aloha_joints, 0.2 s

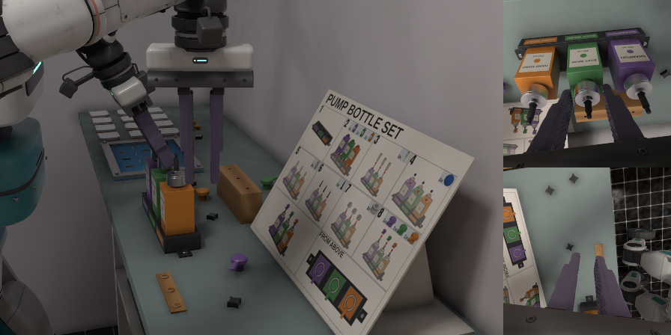R joints 129 65 -107 110 -69 102 -37, 390 -320 229, 0 0 -100, -99 14 0, 21. L joints 123 7 -105 125 -89 79 127, 356 18 142, 43 9 -90, -20 98 0, 43. Torso joints 327. Base. Camera 307 -1092 509, 18 93 -33, 98 -18 2
[2.153, 0.122, -1.831, 2.182, -1.561, 1.378, 2.222, 0.33, 2.248, 1.130, -1.871, 1.921, -1.199, 1.773, -0.648, 0.17, 0.327, 0.000, 0.000, 0.000]

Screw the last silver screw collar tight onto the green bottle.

[2.143, 0.129, -1.827, 2.156, -1.530, 1.383, 2.221, 0.39, 2.248, 1.130, -1.871, 1.921, -1.199, 1.773, -0.648, 0.17, 0.327, 0.000, 0.000, 0.000]
